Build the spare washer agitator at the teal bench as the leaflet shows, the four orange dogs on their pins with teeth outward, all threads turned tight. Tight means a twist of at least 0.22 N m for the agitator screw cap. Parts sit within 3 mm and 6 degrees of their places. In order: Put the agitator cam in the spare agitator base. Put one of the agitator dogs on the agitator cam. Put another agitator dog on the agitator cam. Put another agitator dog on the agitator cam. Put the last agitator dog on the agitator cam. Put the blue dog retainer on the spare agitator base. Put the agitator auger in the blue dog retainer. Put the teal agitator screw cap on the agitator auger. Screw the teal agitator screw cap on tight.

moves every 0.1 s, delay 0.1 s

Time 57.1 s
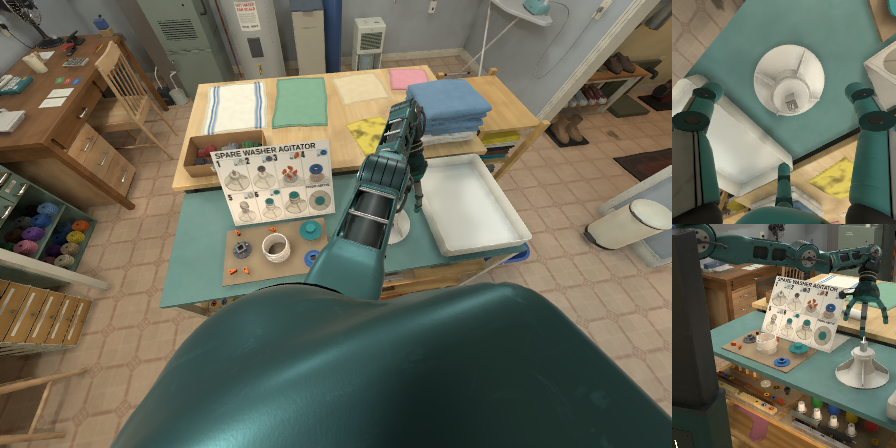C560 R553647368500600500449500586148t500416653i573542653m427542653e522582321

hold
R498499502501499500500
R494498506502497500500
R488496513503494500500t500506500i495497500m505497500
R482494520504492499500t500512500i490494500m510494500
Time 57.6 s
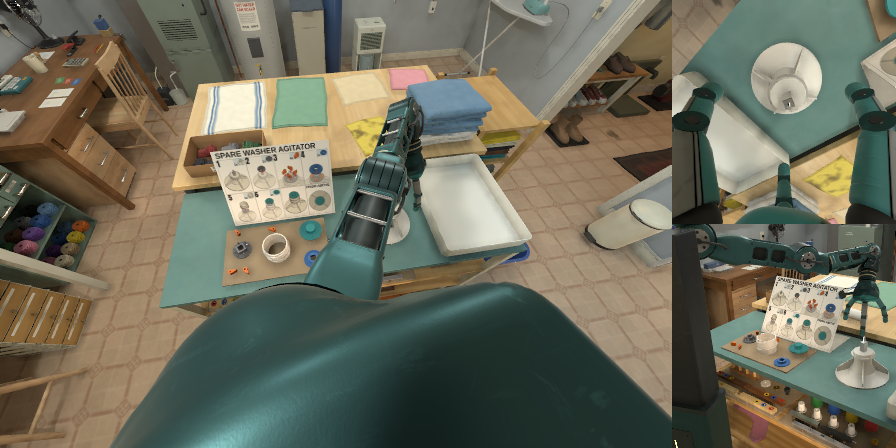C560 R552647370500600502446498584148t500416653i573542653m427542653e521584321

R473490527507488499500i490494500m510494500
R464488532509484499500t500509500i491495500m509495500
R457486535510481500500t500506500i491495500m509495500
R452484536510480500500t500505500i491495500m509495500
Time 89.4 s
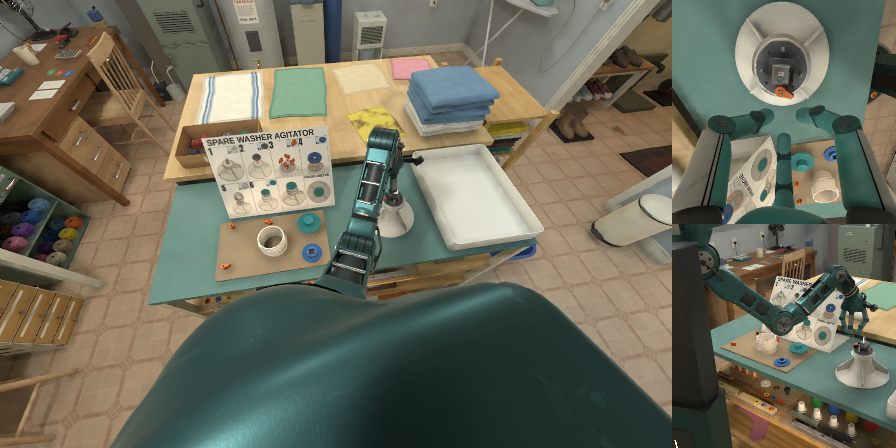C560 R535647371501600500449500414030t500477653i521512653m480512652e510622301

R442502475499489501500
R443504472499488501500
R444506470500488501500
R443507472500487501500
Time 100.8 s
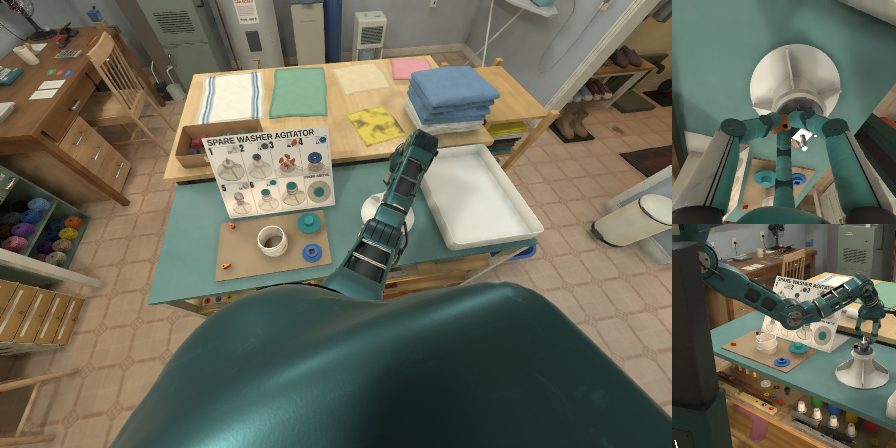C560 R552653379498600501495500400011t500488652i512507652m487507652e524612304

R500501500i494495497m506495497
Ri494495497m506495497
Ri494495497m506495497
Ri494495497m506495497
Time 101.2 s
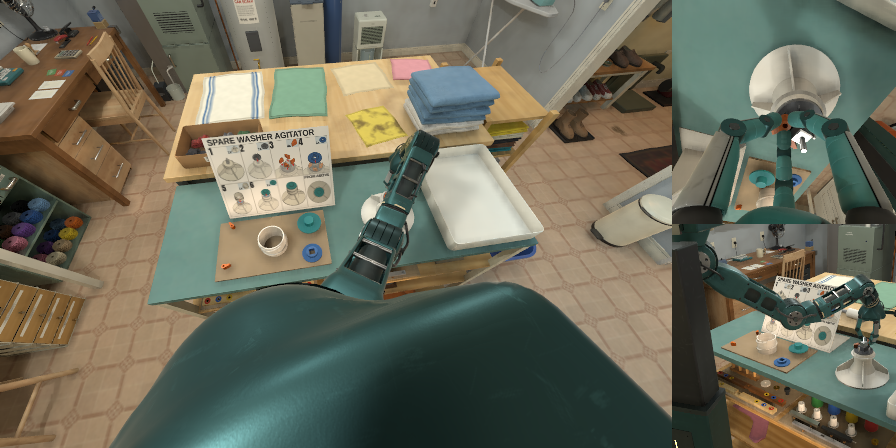C560 R552654379498600500498500400011t500488652i512507652m487507652e524612304

Ri494495497m506495497
Ri494495496m506495496
Ri494495496m506495496
Rt500504498i495496497m504496497
Rt500501499i499499499m501499499
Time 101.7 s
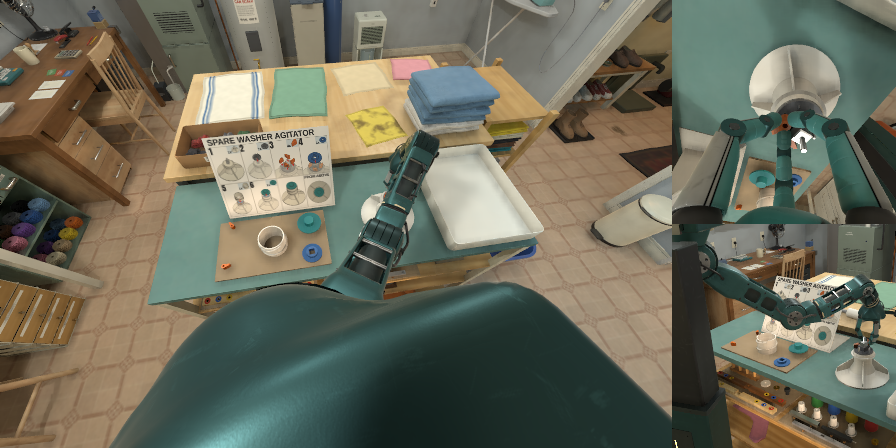C560 R552654379498600500498500400011t500488652i512507652m487507652e524612304

Rt500499500i501500500m499500500
Rt500499500i501501500m499501500
Rt500498500i502501500m498501500
Rt500498500i502501500m498501500
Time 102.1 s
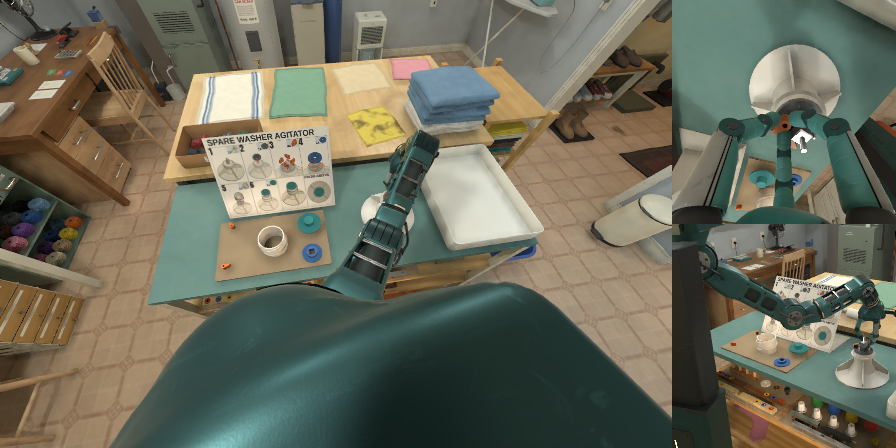C560 R552654379498600500498500400014t500486653i514508652m486508652e524612304

Rt500497500i503502500m497502500
Rt500496500i502501500m499501500
hold
hold
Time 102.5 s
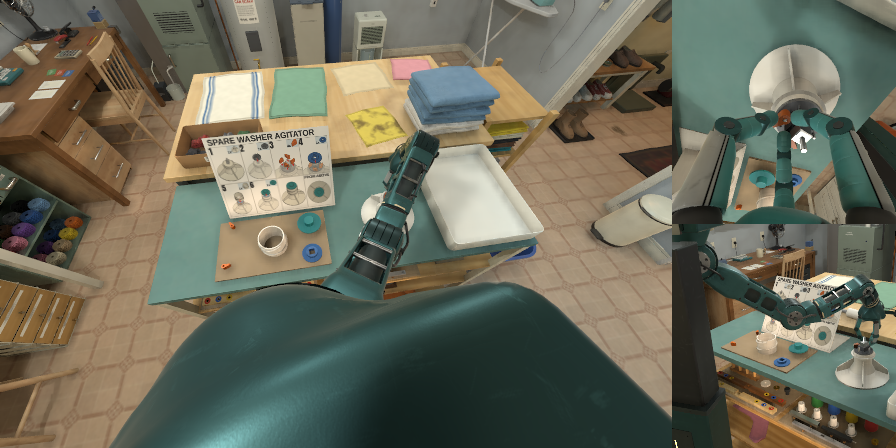C560 R552654379498600500498500400020t500482653i516509652m483510652e524612304

R500499500
R500494500
R499487499500499500500t500497500i503502500m498501500
R493477497500498500500t500496500i504502500m496502500
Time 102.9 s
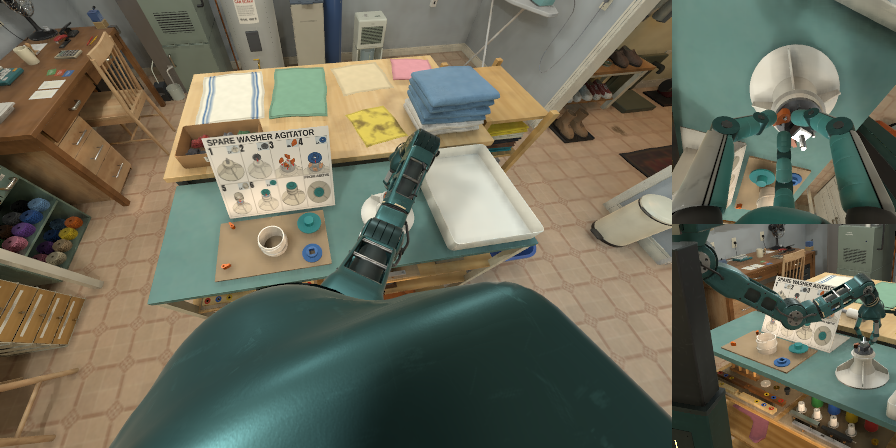C560 R552652379498600500498500400021t500481653i516509652m483510652e525612304

R485470493500497500500t500496500
R469470486500493500500
R454475479500489500500
R444481473500486500500
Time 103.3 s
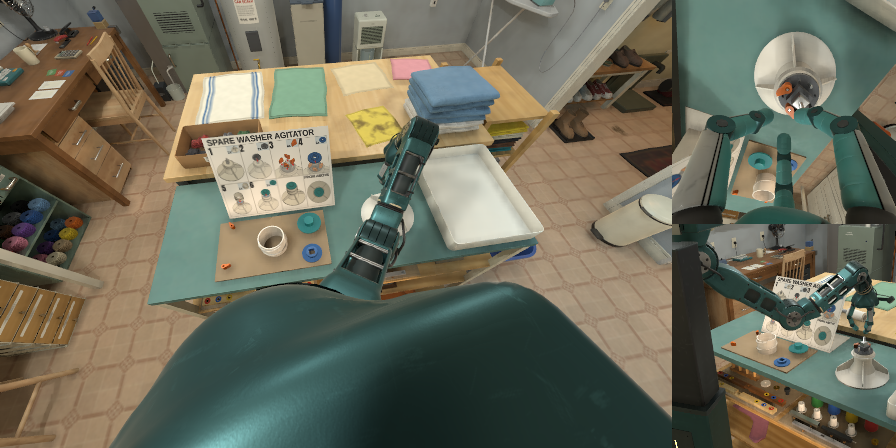C560 R543641375498600501506501400029t500477653i520511652m480512652e522613304

R442487468501484500500
R442493464501483499500
R442497462501482499500
R443499461502481500500
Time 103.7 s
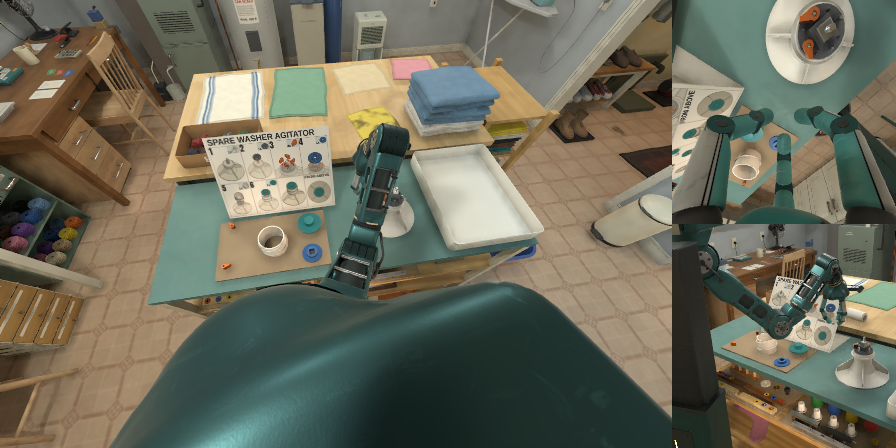C560 R520636362500600504528503404030t500477653i520512652m480512652e512623298

R445501459503480500500
R446503457505479499500
R446504457506478499500
R445506459506476500500
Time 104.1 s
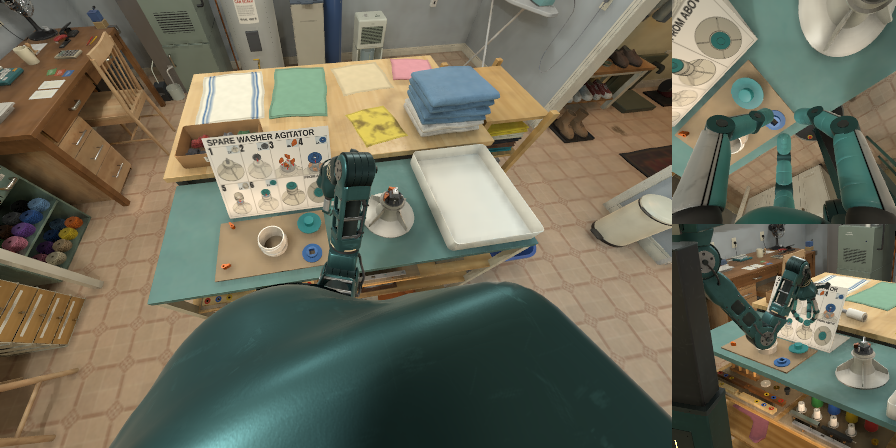C560 R498636345500599511554509416030t500477653i520512652m480512652e502633288

R443508462505474500500
R440511469502473500500
R437512477498472499500
R435514486495472498500
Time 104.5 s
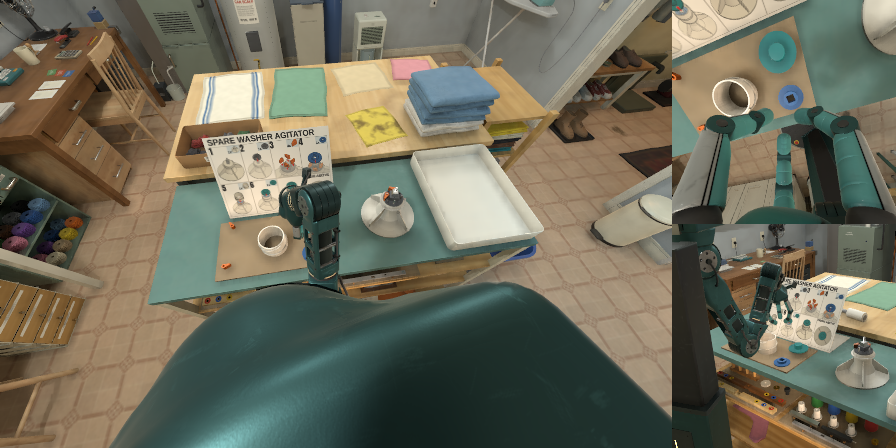C560 R474639331496599516580512442030t500477653i520512652m480512652e493639276

R434516493493474498500
R433518495493476497500
R433518495494477497500
R433520493496478498500
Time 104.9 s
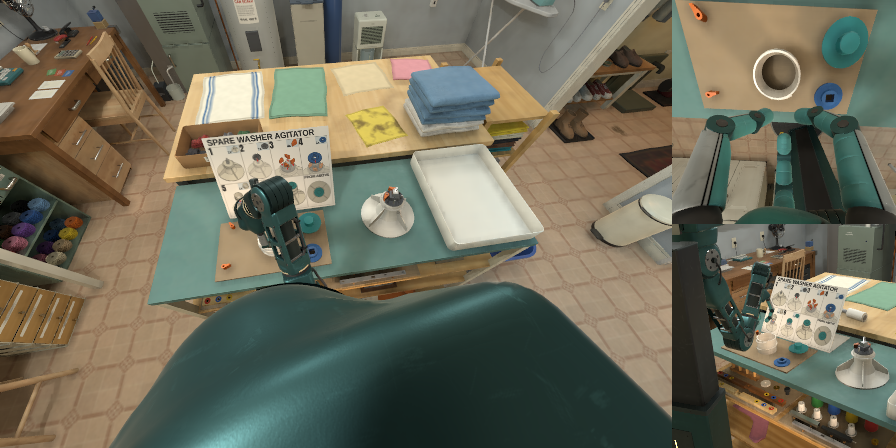C560 R447646327498600506596504473030t500477653i520512652m480512652e483638277

R435522491497480499500
R437526488498482499500
R441530485498484500500
R448534484499486500500
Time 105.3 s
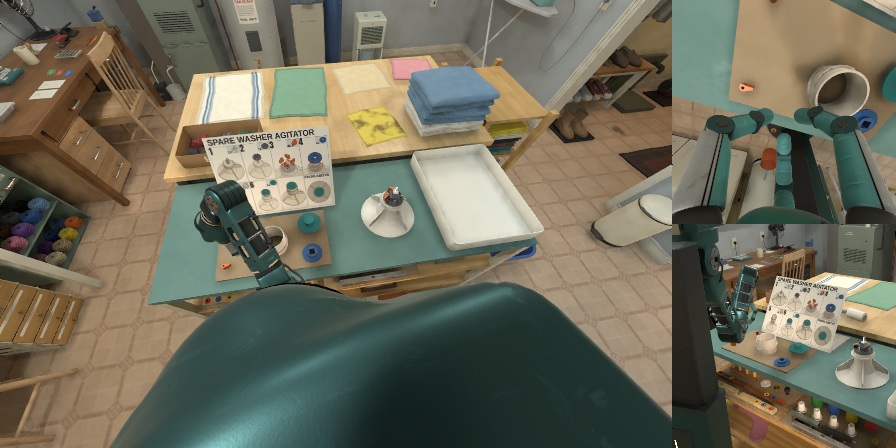C560 R421656323501600501600499500030t500477653i520512652m480512652e471635278

R457537485500489501500
R470536489500492501500
R482533493
R492525497500498501500
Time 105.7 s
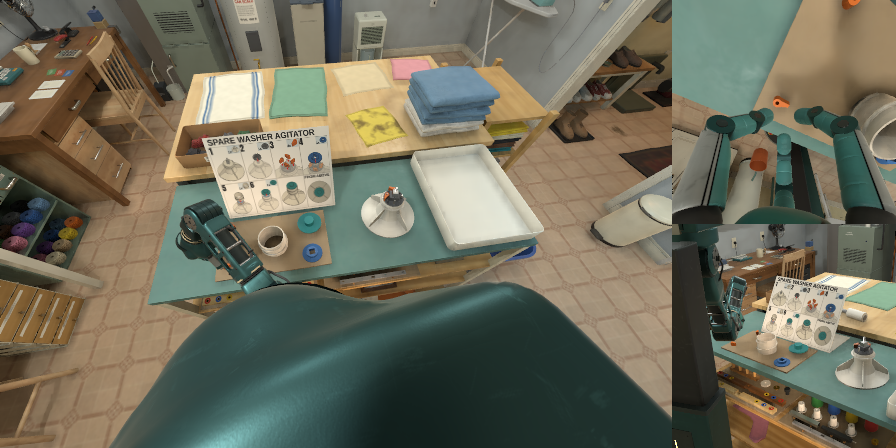C560 R406670317501600500599499514030t500477653i520512652m480512652e465634275

R498517499
R500508500
hold
hold
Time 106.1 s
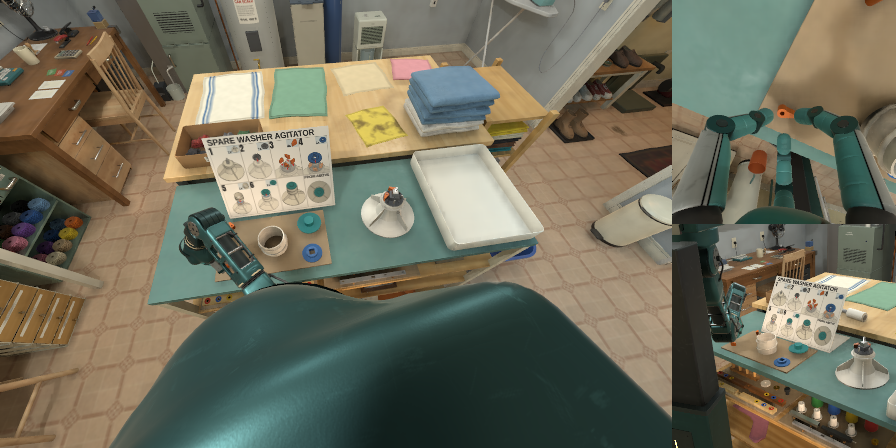C560 R404676317500600500599500515030t500477653i520512652m480512652e466635273

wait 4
R499505500
R498510500
R499514500
R499513500
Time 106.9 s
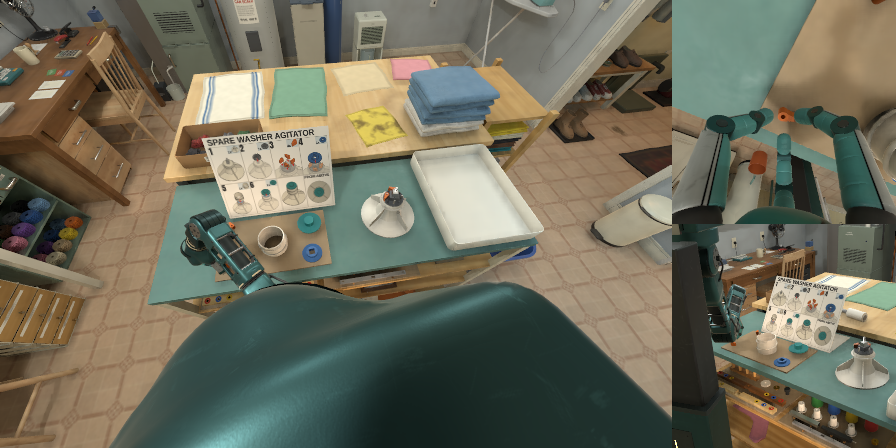C560 R404679317500600500599500515030t500477653i520512652m480512652e466635273

R500512500
R500509500
R500506500
R500502500
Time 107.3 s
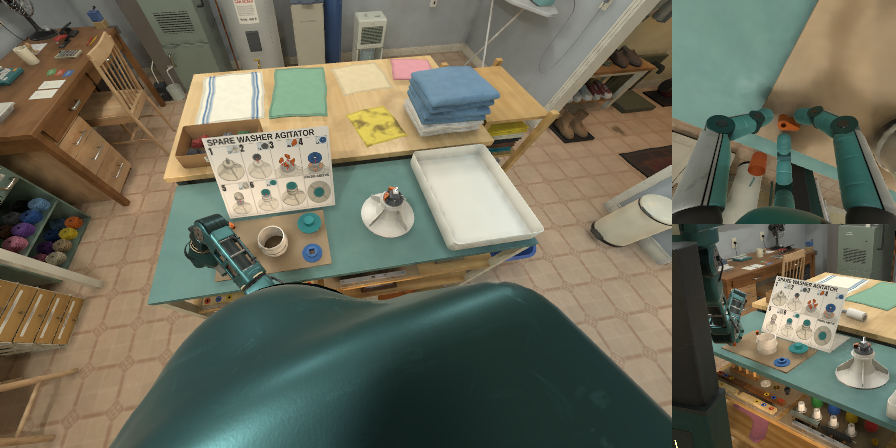C560 R404683317500600500599500515030t500477653i520512652m480512652e466636272

hold
Rt500503500i498499500m502499500
Rt500505500i496498500m504498500
Rt500505500
Rt500505500i496498500m504498500
